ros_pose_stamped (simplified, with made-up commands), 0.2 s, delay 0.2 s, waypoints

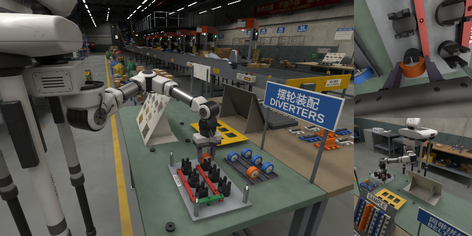R 680 -42 62, 0 1 -100, -100 -1 0, 49. Base. Camera 350 -702 534, 27 89 -36, 96 -29 -1
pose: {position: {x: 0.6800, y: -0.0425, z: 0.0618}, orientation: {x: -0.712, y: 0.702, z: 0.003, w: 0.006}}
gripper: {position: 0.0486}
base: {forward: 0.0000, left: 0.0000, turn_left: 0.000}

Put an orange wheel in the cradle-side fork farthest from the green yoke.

pose: {position: {x: 0.6799, y: -0.0426, z: 0.0598}, orientation: {x: -0.712, y: 0.703, z: -0.001, w: 0.001}}
gripper: {position: 0.0586}
base: {forward: 0.0000, left: 0.0001, turn_left: 0.000}
